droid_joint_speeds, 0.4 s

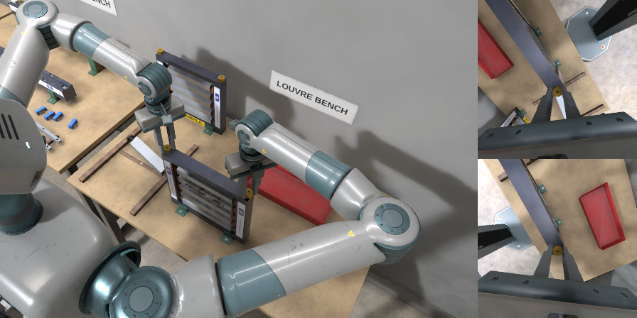R joints 98 45 -93 125 -84 89 -154, 488 -194 1065, 0 0 -100, 81 -58 0, 25. L joints 105 31 -103 122 -81 79 154, 489 102 1065, 0 0 -100, -91 41 0, 24. Torso joints 774. Base. Camera 0 -437 1902, 54 31 -79, 53 -84 3

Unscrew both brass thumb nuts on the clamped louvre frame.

[0.04, 0.00, -0.06, -0.01, 0.01, -0.04, 1.44, 0.69, -0.05, 0.00, 0.05, -0.01, -0.02, 0.05, -1.44, 0.73, 0.001, 0.000, 0.000, 0.000]
